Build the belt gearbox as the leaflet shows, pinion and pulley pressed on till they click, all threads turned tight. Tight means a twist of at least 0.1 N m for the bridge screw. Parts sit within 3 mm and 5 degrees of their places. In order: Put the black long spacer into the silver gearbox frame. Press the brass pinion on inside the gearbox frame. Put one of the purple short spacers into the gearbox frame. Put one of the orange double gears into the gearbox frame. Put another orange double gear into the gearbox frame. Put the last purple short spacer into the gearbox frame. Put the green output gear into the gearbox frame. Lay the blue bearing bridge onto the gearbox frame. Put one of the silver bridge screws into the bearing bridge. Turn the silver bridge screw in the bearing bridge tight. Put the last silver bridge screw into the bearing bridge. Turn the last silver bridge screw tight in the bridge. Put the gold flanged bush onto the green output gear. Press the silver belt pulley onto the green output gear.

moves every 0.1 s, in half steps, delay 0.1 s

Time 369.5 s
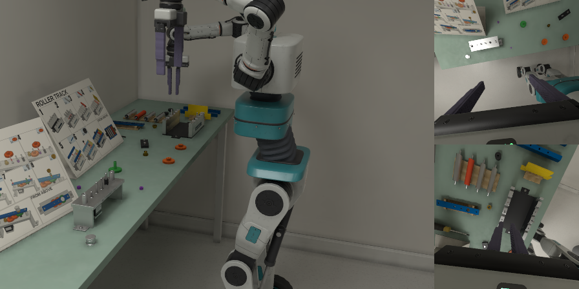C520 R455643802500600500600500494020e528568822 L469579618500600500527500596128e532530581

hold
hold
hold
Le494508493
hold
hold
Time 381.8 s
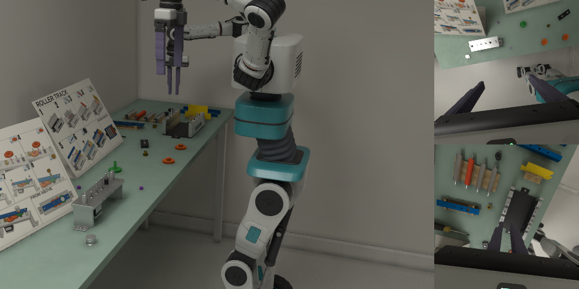C520 R455642802500600500600500494020e527568822 L469579618500600500527500596128e532529581

hold
Le494508493
hold
hold
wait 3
Le494506493
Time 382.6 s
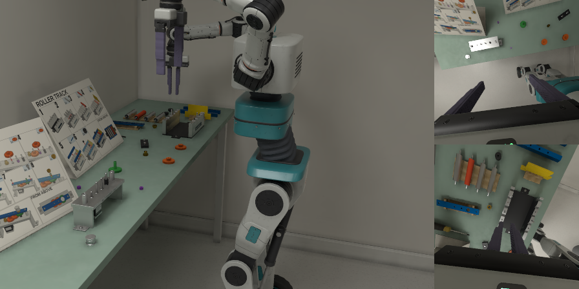C520 R455642802500600500600500494020e528568822 L469579618500600500527500596128e531530580

hold
hold
hold
hold
Le495506496
hold
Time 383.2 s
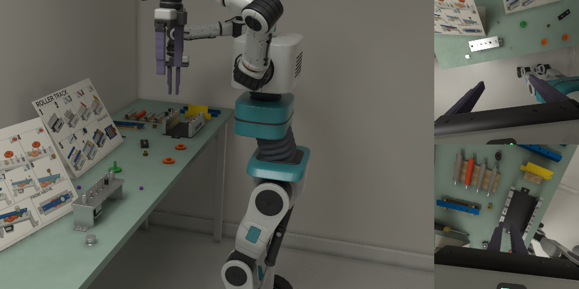C520 R455642802500600500600500494020e527568822 L469579618500600500527500596128e530531580

Le494506493
hold
hold
hold
hold
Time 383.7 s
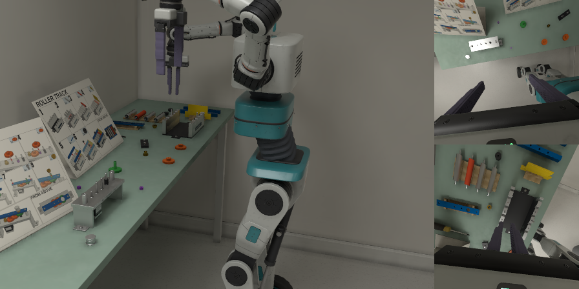C520 R455642802500600500600500494020e527568822 L468579618500600500527500596128e529533578

hold
Le495506496
hold
hold
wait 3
Le493508495
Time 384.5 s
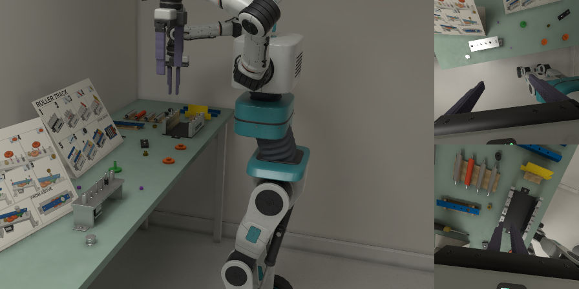C520 R455642802500600500600500494020e527568822 L469579618500600500527500596128e528533578

hold
hold
hold
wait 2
Le511486511
Le524472522
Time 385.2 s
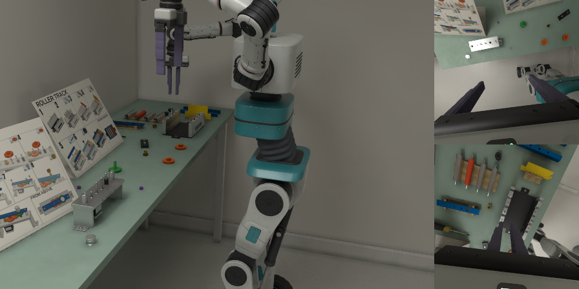C520 R455642802500600500600500494020e528568822 L468579618500600500527500596128e528534577

Le525472525
hold
hold
hold
hold
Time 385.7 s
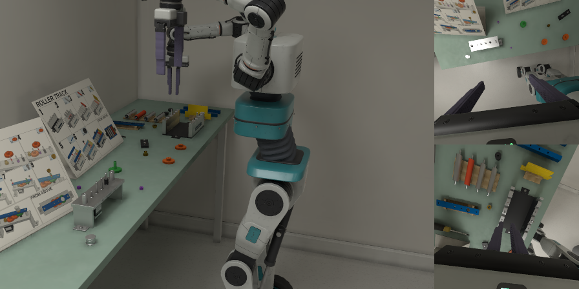C520 R455642802500600500600500494020e528568822 L469579618500600500527500596128e532530581

hold
hold
hold
Le494506493
hold
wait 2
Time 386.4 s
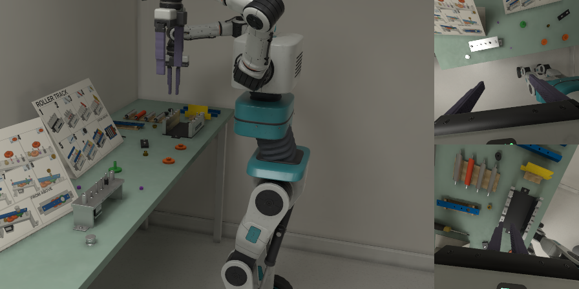C520 R455642802500600500600500494020e527568822 L468579618500600500527500596128e531530580

hold
hold
Le495506496
hold
hold
hold
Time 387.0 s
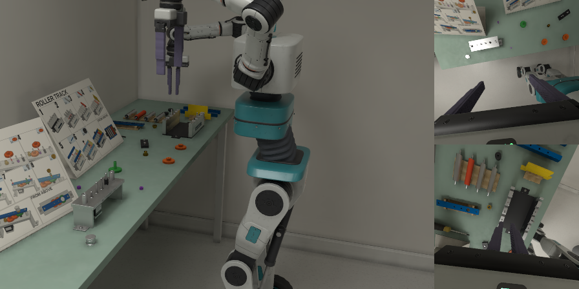C520 R455642802500600500600500494020e528568822 L469579618500600500527500596128e531531580

hold
Le494506493
hold
Le494508493
hold
hold
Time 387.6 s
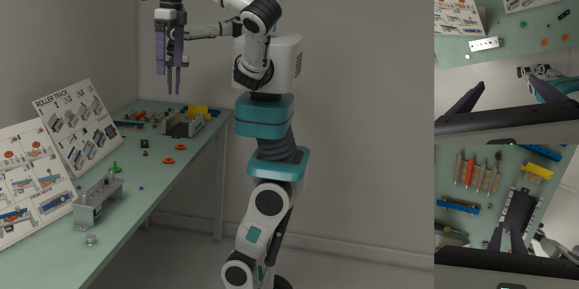C520 R455643802500600500600500494020e527568822 L468579618500600500527500596128e529532579

hold
hold
Le495504496
hold
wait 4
Le493508495
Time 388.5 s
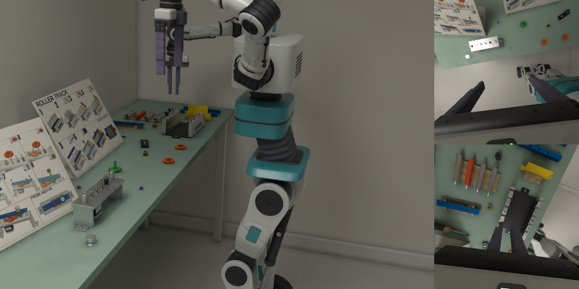C520 R455642802500600500600500494020e527568822 L469579618500600500527500596128e529533578

hold
hold
hold
hold
hold
Le509488510
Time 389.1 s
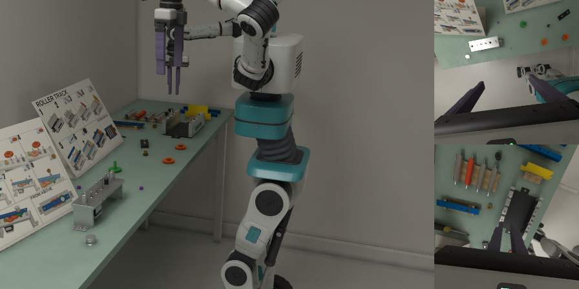C520 R455642802500600500600500494020e528568822 L468579618500600500527500596128e528534577

Le522474521
Le525472525
hold
hold
hold
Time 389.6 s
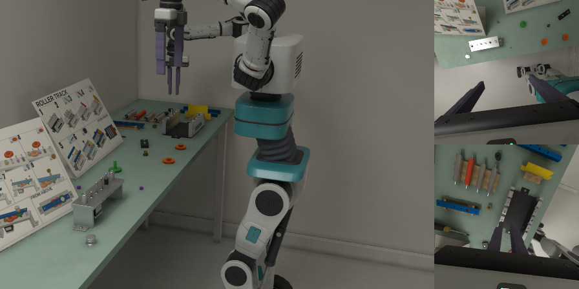C520 R455642802500600500600500494020e528568822 L469579618500600500527500596128e532530581

hold
hold
Le496506494
hold
hold
hold
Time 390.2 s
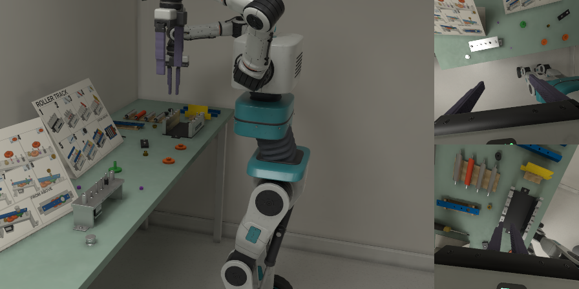C520 R455642802500600500600500494020e528568822 L468579618500600500527500596128e531530581

hold
hold
Le492508493
hold
hold
hold
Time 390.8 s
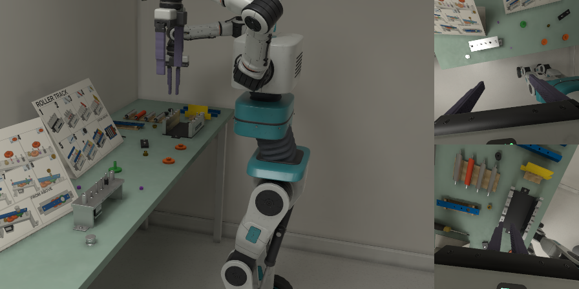C520 R455642802500600500600500494020e528568822 L469579618500600500527500596128e530531580

hold
hold
Le492508493
hold
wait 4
Le493508495
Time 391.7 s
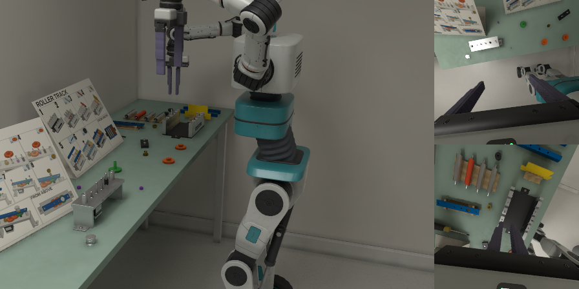C520 R455642802500600500600500494020e527568822 L468579618500600500527500596128e529532579

hold
hold
hold
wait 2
Le495504496
hold
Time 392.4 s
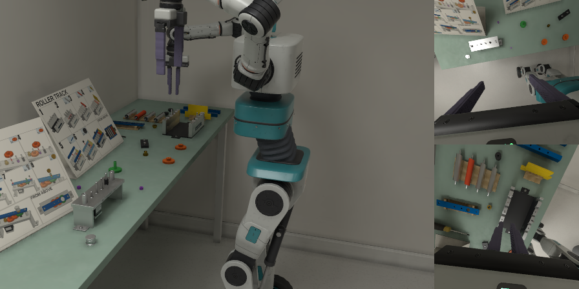C520 R455642802500600500600500494020e528568822 L468579618500600500527500596128e528533578

hold
hold
hold
Le508490507
Le521476519
Le525472525
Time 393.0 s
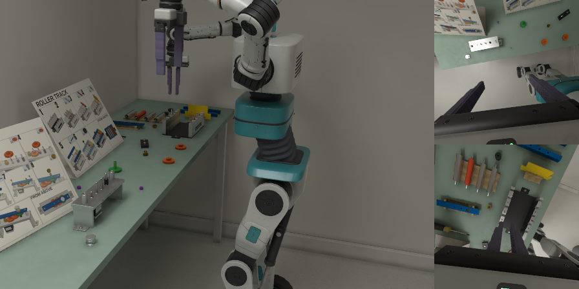C520 R455642802500600500600500494020e527568822 L468579617500600500527500596128e529533578

hold
hold
hold
hold
hold
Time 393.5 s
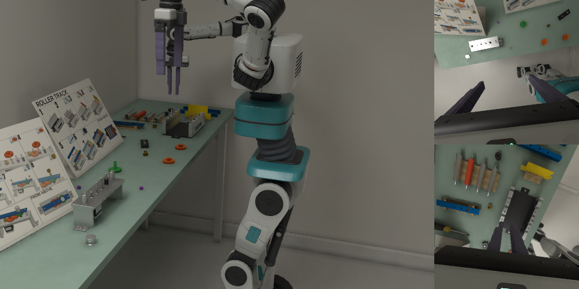C520 R455642802500600500600500494020e527568822 L468579618500600500527500596128e532530581

hold
hold
Le495506496
hold
hold
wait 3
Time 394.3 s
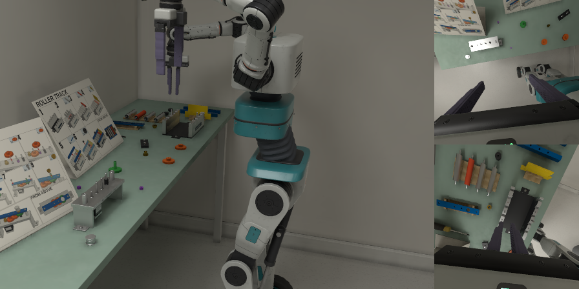C520 R455642802500600500600500494020e528568822 L468579618500600500527500596128e531530581

Le492506493
hold
hold
hold
hold
Le495506496
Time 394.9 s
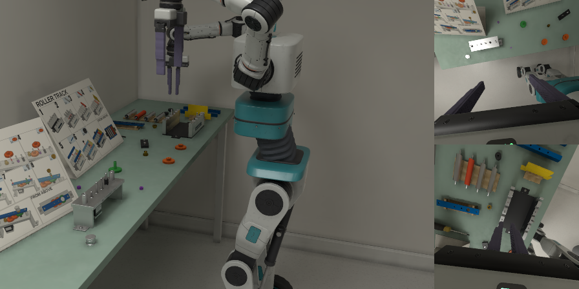C520 R455642802500600500600500494020e527568822 L469579618500600500527500596128e530531580

hold
hold
Le495504496
hold
hold
